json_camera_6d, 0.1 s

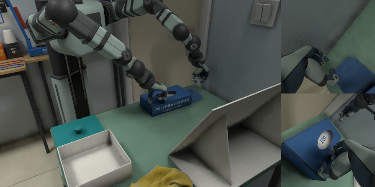R 72 36 890, 5 87 49, 90 -25 36, 14, tips 14 21 90, 14 58 91, 6 36 62, -8 34 56. L 272 -49 1006, -22 91 36, -86 -1 -51, 14, tips 14 -20 91, 14 -59 92, 5 -36 62, -8 -34 56. Base. Camera 516, -4 -87 -48
{"right": {"position": [0.072, 0.036, 0.890], "rotation": [-0.434, -0.426, 0.794, 0.900, -0.249, 0.359], "gripper": 0.014, "thumb": [0.014, 0.021, 0.090], "index": [0.014, 0.058, 0.091], "middle": [0.006, 0.036, 0.062], "ring": [-0.008, 0.034, 0.056]}, "left": {"position": [0.272, -0.049, 1.006], "rotation": [0.456, 0.424, -0.783, -0.862, -0.010, -0.507], "gripper": 0.014, "thumb": [0.014, -0.020, 0.091], "index": [0.014, -0.059, 0.092], "middle": [0.005, -0.036, 0.062], "ring": [-0.008, -0.034, 0.056]}, "base": [0.000, 0.000, 0.000]}

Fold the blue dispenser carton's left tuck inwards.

{"right": {"position": [0.071, 0.041, 0.893], "rotation": [-0.434, -0.427, 0.793, 0.900, -0.240, 0.364], "gripper": 0.015, "thumb": [0.014, 0.022, 0.090], "index": [0.013, 0.063, 0.094], "middle": [0.006, 0.036, 0.062], "ring": [-0.008, 0.034, 0.056]}, "left": {"position": [0.272, -0.045, 1.007], "rotation": [0.456, 0.425, -0.782, -0.860, -0.016, -0.510], "gripper": 0.015, "thumb": [0.014, -0.020, 0.091], "index": [0.014, -0.059, 0.092], "middle": [0.005, -0.036, 0.062], "ring": [-0.008, -0.034, 0.056]}, "base": [0.000, 0.000, 0.000]}
